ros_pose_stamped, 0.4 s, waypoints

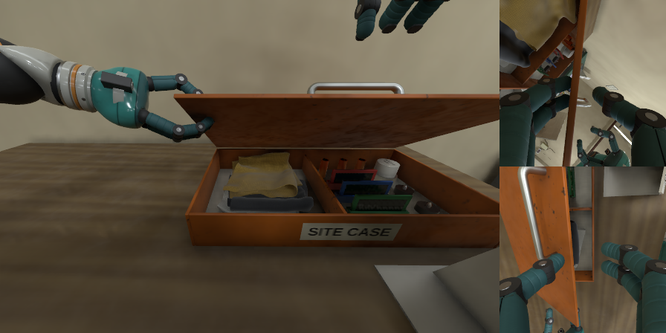R 419 -134 322, 6 0 -100, -100 0 -6, 41, tips 0 -29 146, 12 28 146, -12 29 147. L 511 83 212, 36 -90 -26, 62 1 79, 21, tips 0 20 146, 12 -19 147, -12 -19 147. Base. Head 0 28. Camera 200 0 269, 88 0 -47, 0 -100 0
right_pose: {position: {x: 0.4190, y: -0.1337, z: 0.3224}, orientation: {x: -0.708, y: 0.705, z: -0.019, w: 0.023}}
right_gripper: {position: 0.0406}
right_thumb: {thumb_x: 0.0000, thumb_y: -0.0293, thumb_z: 0.1458}
right_index: {index_x: 0.0115, index_y: 0.0282, index_z: 0.1464}
right_middle: {middle_x: -0.0115, middle_y: 0.0285, middle_z: 0.1466}
left_pose: {position: {x: 0.5109, y: 0.0826, z: 0.2120}, orientation: {x: 0.699, y: 0.379, z: -0.072, w: 0.602}}
left_gripper: {position: 0.0215}
left_thumb: {thumb_x: 0.0000, thumb_y: 0.0195, thumb_z: 0.1456}
left_index: {index_x: 0.0115, index_y: -0.0186, index_z: 0.1468}
left_middle: {middle_x: -0.0115, middle_y: -0.0194, middle_z: 0.1468}
base: {forward: 0.0000, left: 0.0000, turn_left: 0.000}
head: {pan: 0.001, tilt: 0.489}

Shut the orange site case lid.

right_pose: {position: {x: 0.4178, y: -0.1331, z: 0.3219}, orientation: {x: -0.710, y: 0.703, z: -0.018, w: 0.030}}
right_gripper: {position: 0.0415}
right_thumb: {thumb_x: 0.0000, thumb_y: -0.0294, thumb_z: 0.1450}
right_index: {index_x: 0.0115, index_y: 0.0279, index_z: 0.1464}
right_middle: {middle_x: -0.0115, middle_y: 0.0287, middle_z: 0.1463}
left_pose: {position: {x: 0.4909, y: 0.0825, z: 0.1870}, orientation: {x: 0.732, y: 0.344, z: -0.026, w: 0.588}}
left_gripper: {position: 0.0065}
left_thumb: {thumb_x: 0.0000, thumb_y: 0.0192, thumb_z: 0.1459}
left_index: {index_x: 0.0115, index_y: -0.0164, index_z: 0.1466}
left_middle: {middle_x: -0.0115, middle_y: -0.0140, middle_z: 0.1452}
base: {forward: 0.0001, left: -0.0002, turn_left: 0.000}
head: {pan: -0.006, tilt: 0.477}
